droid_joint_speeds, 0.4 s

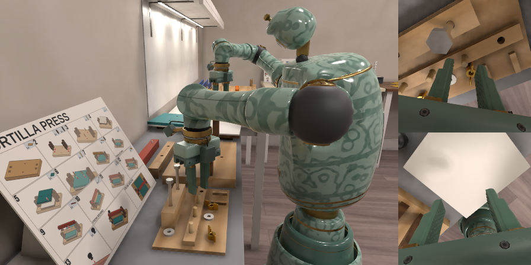R joints 149 64 -115 128 -102 113 -122, 389 -277 181, 1 0 -100, -58 -81 0, 56. L joints 138 75 -125 126 -115 103 -24, 406 345 67, -1 0 -100, -64 -77 0, 30. Torso joints 227. Base. Camera 318 975 397, 13 -95 -29, -99 -13 -1

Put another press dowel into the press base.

[0.00, 0.00, 0.00, 0.00, 0.00, 0.00, 0.00, 0.49, -0.11, 0.01, -0.02, 0.00, -0.04, -0.12, 0.06, 0.73, 0.000, 0.000, 0.000, 0.000]
